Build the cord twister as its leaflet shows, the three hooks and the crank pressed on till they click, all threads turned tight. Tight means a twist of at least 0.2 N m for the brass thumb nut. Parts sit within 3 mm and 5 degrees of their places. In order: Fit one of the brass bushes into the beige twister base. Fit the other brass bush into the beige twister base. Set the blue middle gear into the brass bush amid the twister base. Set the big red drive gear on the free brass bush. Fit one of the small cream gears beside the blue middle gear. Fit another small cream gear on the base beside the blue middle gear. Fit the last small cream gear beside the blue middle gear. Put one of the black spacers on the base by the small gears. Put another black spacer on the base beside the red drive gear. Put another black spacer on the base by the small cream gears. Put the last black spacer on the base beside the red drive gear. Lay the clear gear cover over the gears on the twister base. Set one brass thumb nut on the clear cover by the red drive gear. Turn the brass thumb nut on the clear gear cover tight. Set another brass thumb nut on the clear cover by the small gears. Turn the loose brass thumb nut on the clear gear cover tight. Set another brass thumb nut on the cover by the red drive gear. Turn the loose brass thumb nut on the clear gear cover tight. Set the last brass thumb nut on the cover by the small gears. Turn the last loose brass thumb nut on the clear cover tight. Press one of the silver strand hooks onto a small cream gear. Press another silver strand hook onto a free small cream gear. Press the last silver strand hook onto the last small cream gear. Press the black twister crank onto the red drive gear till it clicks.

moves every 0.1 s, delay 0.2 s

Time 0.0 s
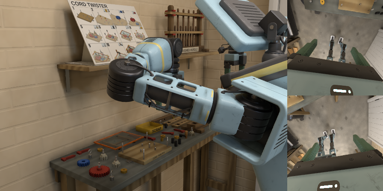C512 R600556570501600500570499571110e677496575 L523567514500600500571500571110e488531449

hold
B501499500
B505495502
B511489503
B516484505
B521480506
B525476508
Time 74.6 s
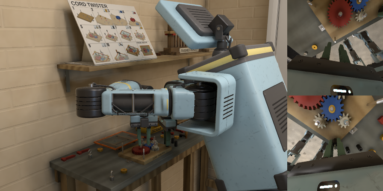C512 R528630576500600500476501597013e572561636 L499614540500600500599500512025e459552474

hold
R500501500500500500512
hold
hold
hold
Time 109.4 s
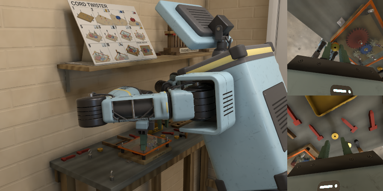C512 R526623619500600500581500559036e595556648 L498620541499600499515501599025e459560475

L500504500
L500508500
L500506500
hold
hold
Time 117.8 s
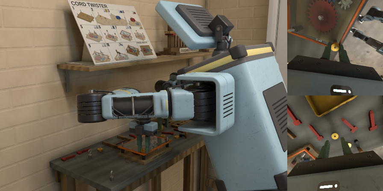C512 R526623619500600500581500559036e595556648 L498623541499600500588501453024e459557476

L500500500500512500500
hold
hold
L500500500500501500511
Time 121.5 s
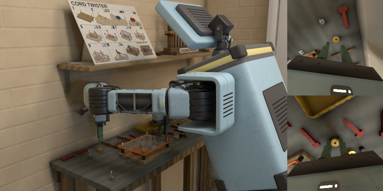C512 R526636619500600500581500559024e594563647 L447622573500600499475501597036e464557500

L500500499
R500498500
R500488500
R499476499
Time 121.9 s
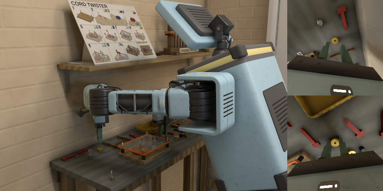C512 R526636619500600500581500559024e594563647 L447623574500600500476500597036e464558500

R498469497
R495466495
R490469489
R484474483e481485494
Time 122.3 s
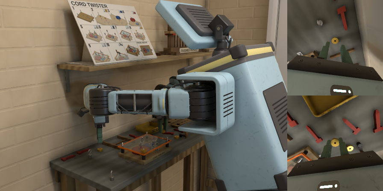C512 R525627619500600500581500559024e595559648 L447623574500600500476500597036e464558500

R479479477e474487490
R475484472e469492486
R469490466e463496481
R467496464e461499478
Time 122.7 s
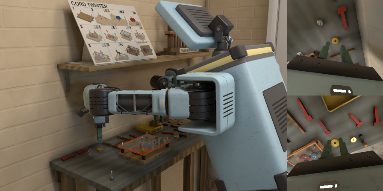C512 R519615612500600500581500559024e587553645 L447623574500600499476500597036e464558500

R473504471e470503481
R483511481e482506487
R492513491
R498513497
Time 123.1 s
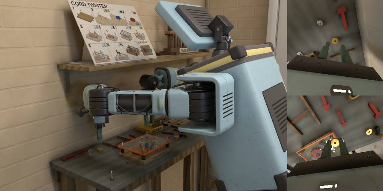C512 R506613597500600500581500559024e571552636 L447623573500600500476500597036e464558500

R500512500
R500510501
R500506500
hold
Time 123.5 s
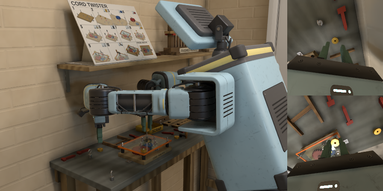C512 R504619595500600500581500559024e569555634 L447623574500600500476500597036e464558500

R500500500
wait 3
R500504500
R500508500
R500506500
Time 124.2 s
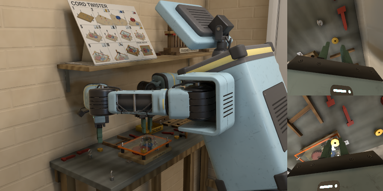C512 R504620595500600500581500559024e569556634 L447623574500600500476500597036e464558500

hold
hold
R500501500500500500512
hold
hold
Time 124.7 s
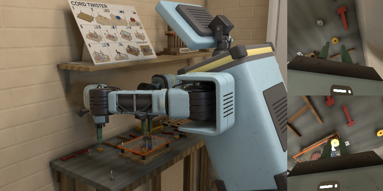C512 R504622595500600500581500559024e569557634 L447623574500600500476500597036e464558500

hold
R499500504
R499501512
R499501515
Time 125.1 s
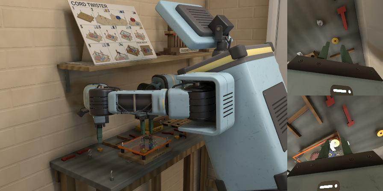C512 R504623595500600500581500559036e569557634 L447623574500600500476500597036e464558500

R501501513
R506501513
R513501513
R517501509
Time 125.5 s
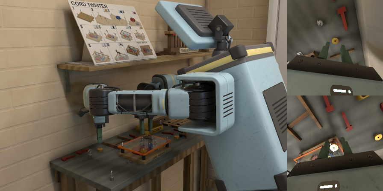C512 R503623600499600500581501559037e570557635 L447623573500600500476500597036e464558500

R515500503
R513500493 L500500500
R515500481
R514500476
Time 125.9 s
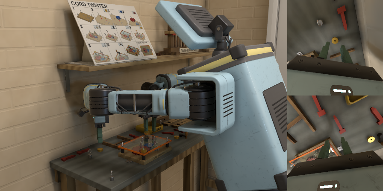C512 R509623604500600500581500559036e576557639 L447623574500600500476500597036e464558500

R505500480
R495500485
R486500487
R483500490
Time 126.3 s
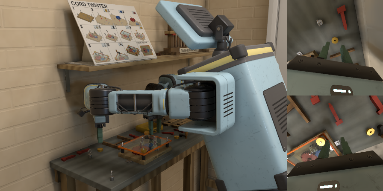C512 R514623597500600500581500559035e576557639 L447623574500600500476500597036e464558500

R484500497
R485500508
R483500520
R486500524
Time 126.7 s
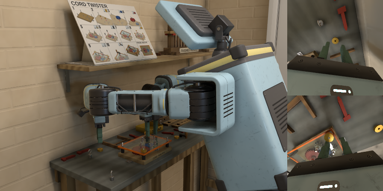C512 R509623592501600500580500559036e571558636 L447623573500600500476500597036e464558500

R494500519
R504501515
R513501514
R517501510e514496510
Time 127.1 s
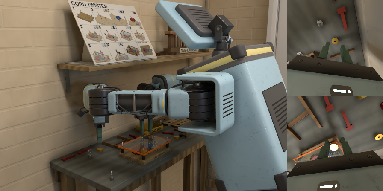C512 R503623599500600499581501559037e570558635 L447623574500600500476500597036e464558500

R515500503
R514500492
R516500481
R513500477
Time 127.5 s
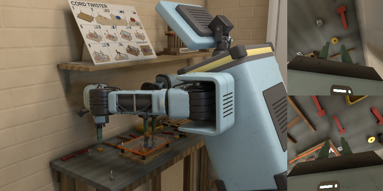C512 R509624604500600500581500559036e576557639 L447623574500600500476500597036e464558500

R505500481
R495500485
R486500487
R483500491
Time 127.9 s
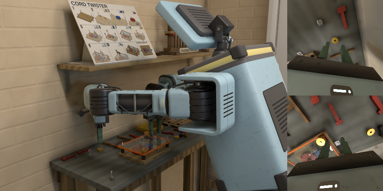C512 R514624597500600500581500559036e576557639 L447623574500600500476500597036e464558500

R485500497
R485500508
R482500520
R485500525
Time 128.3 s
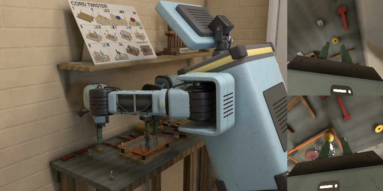C512 R509624592500600500581500559036e571558636 L447623573500600500476500597036e464558500

R494500520
R504500515
R513500514
R517500510
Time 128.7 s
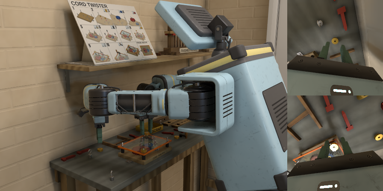C512 R503624599500600499581501559037e570558635 L446623574500600500476500597036e464558500

R515500503
R516500489
R523500473
R514501464e495498497
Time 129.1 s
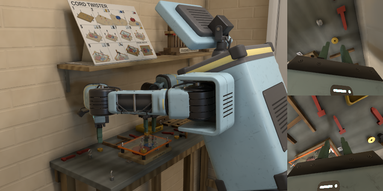C512 R509624604499600500581500559036e576558639 L447623574500600500476500597036e464558500

R489500468
R473499485
R473499506
R482499515
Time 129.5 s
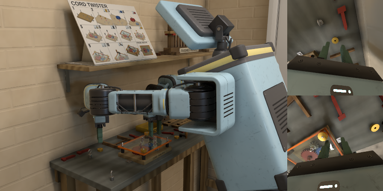C512 R512624592500600500581500559036e573557637 L447623574500600500476500597036e464558500

R492499509
hold
R500500500
R500500500500500500492
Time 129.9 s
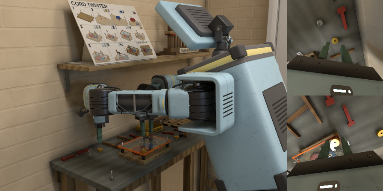C512 R504623595500600500581500559036e569557634 L447623574500600500476500597036e464558500

hold
R500500500500500500492
R500500500500500500492
hold
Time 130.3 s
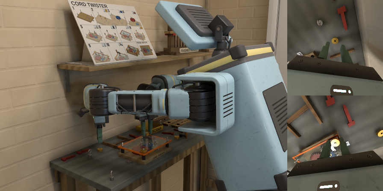C512 R504623595500600500581500559028e569558634 L447623574500600500476500597036e464558500

R500500500
hold
R500500500500500501492
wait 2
R500500500500521500500
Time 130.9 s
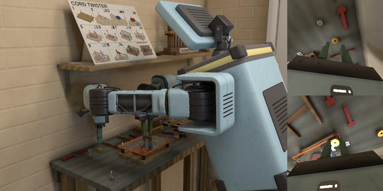C512 R504623595500600500581500559026e569557634 L447623574500600500476500597036e464558500

R500500500500543500500
R500500500499550500500
R500500500499550500500
R500500500500551500500
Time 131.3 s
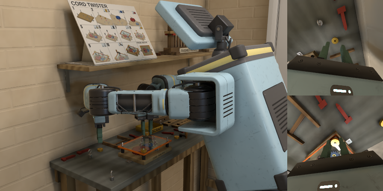C512 R504623595500600500595500531026e569558634 L447623574500600500476500597036e464558500

R500500500500550500500e500498500
R500500500500550500500
R500500500500551500500
R500500500500551500500
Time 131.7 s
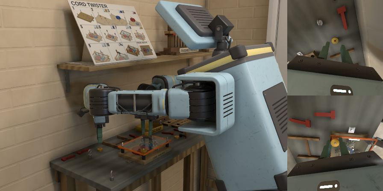C512 R504623595500600499590500456026e569559634 L447623574500600500476500597036e464558500

R499500500500547500500
R499500500500529500500
R499500500500510500500
hold
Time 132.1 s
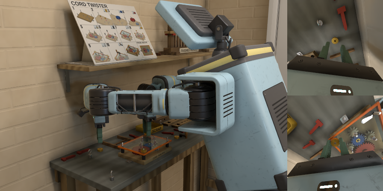C512 R504623595500600500536500407026e569559634 L447623574500600500476500597036e464558500

hold
R499500500500521500500
R499500500500543500500
R499500500500551500500
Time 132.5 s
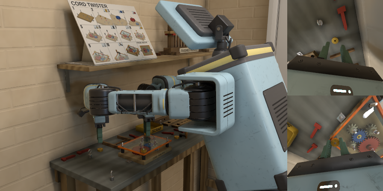C512 R504623595500600500527500404026e569560634 L447623574500600500476500597036e464558500

R499500500500552500500e500500500
R499500500500552500500
R499500500500549500500
R499500501500531500500
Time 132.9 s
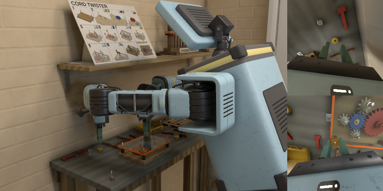C512 R504623595500600500458500409026e569561634 L447623574500600500476500597036e464558500

hold
R500500500
hold
R500500500500505500500
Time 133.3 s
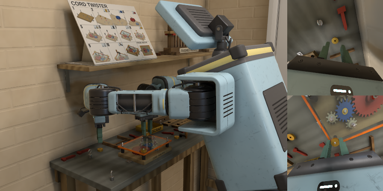C512 R504623595500600500422500438026e569561634 L447623574500600500476500597036e464558500

R500500500500523500500
R500500500500539500500
R500500500500529500500
R500500500500511500500
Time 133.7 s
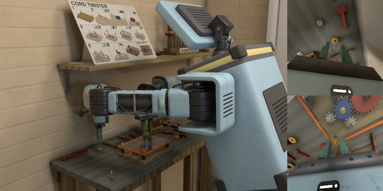C512 R504623595500600500413500450026e569562634 L447623574500600500476500597036e464558500

hold
hold
R500500500500522500500
R500500500500540500500
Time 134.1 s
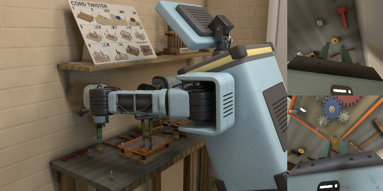C512 R504623595500600500403500475025e569562634 L447623574500600500476500597036e464558500

R500500500500530500500e500498500
hold
R500500500500503500500
hold
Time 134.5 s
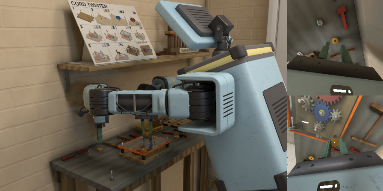C512 R504623595500600500401500511025e569562634 L447623574500600500476500597036e464558500

R500500500500501500511
hold
hold
R500500500500501500500
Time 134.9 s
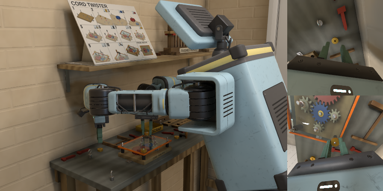C512 R504623595500600500401500513025e569562634 L447623574500600500476500597036e464558500

R500498500 L500501500
R500491500500498500500 L500509500
R501484501500494500500 L500518500
R505483502500483500500 L500524500
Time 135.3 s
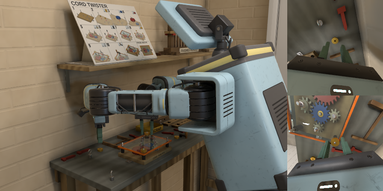C512 R504623595500600500401500514036e569562634 L447623574500600500476500597036e464558500

R509486504500471500500 L500525500e502510504
R512492507500464500500 L500519500
R513495507500462500500 L500510500500500500464
R514497506500461500500 L500504500
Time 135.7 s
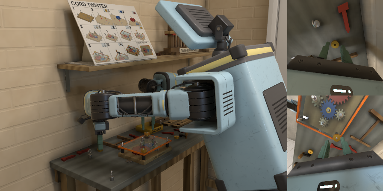C512 R506617596500600500401500488036e571558636 L447633574500600499476501597036e465563501

R513498506500460500500
R512499506500461500500 L500501500
R511500506500461500500
R511501505500460500500
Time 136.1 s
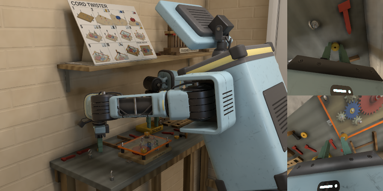C512 R512615599500600500424499434036e577557640 L447635574500600499476501597024e466564501

R511501505500461500500e509496505
R510500505500461500500
R510500506500460500500
R510501505500460500500
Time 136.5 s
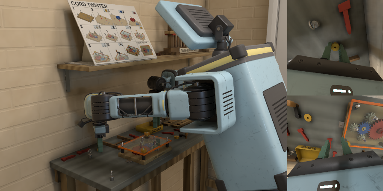C512 R517615601500600499474499403036e581557642 L447635574500600499476501597024e466564501

R509501505501461500500
R509500505501461500500
R510500505500460500500
R510501505500460500500e510496504
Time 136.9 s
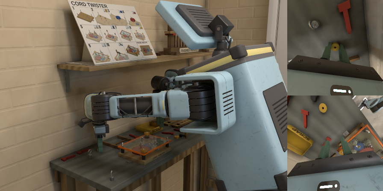C512 R521615603499600500534500406036e586556645 L447635574500600499476501597024e466564501

R509501505500461499500
R509500505500461499500
R510501505500461500500
R510501505500460500500
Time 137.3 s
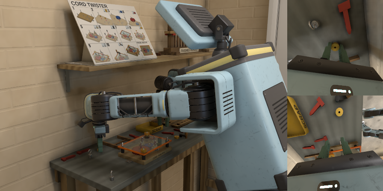C512 R525615606500600500581500442036e590555646 L447635574500600499476501597024e466564501

R510501504500460500500
R509501505500461500500
R510501505500461500500e510497503
R510502505500460500500e510496503
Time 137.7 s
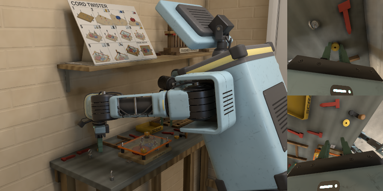C512 R530616608500600500600500498036e595556648 L447635574500600499476501597024e466564501

R511502505500460500500
R511502506500461499500
R511503506500461500500
R512505506500461500500
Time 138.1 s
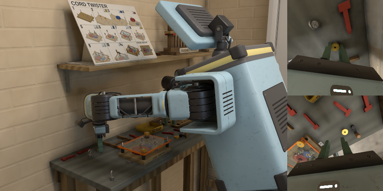C512 R534617610499600500583501555036e600555650 L447635574500600499476501597024e465564501

R512506506500460500500
R512508506500461500500e512499502
R511510506501463500500
R508510504501470500500
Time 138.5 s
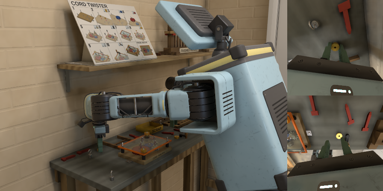C512 R540618612499600499537501593036e606556651 L447635574500600499476501597024e466564501

R504510502500479499500
R501507501500489499500
R500502500
hold
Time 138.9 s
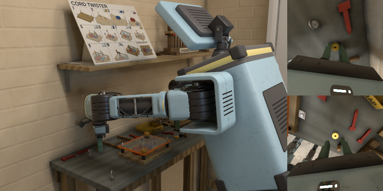C512 R543623614500600499492501600036e609557652 L447635574500600499476501597024e465564501

hold
L500489500
L501476500
L504465498
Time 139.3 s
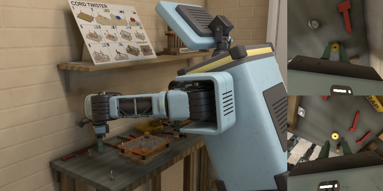C512 R543623614500600500490500599036e609557652 L447635573500600499476501597024e465564501

L508464493e495479489
L516468487e493480483
L525476482e492485478
L535486475e492491473
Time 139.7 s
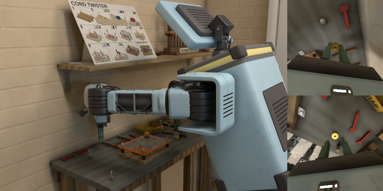C512 R543623614500600500490500599036e609557652 L449620572499600500476500597024e464557498

L540489471e493493471
L545493468e495496473
L547496467e496497475
L542495472e497496480
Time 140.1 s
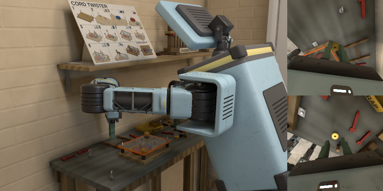C512 R543623614500600500490500599036e609557652 L465614561499600500476500597024e460552486

L533495481
L511494501
L489497519
L482506523
